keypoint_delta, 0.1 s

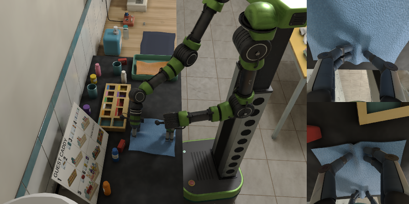R -68 1398 1033, 0 100 0, 12 0 99, 25, tips 0 -21 144, 12 21 146, -12 20 145. L 119 1398 1012, 0 100 0, 12 0 99, 25, tips 0 21 145, 12 -20 146, -12 -21 146. Base. Camera 1416, 2 74 67, 100 -2 0

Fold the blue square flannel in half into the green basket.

R500502501499499489501500509t500493502i500503502m500506502 L500502500502500509500500490t500505502i500496501m500497502 B500500500
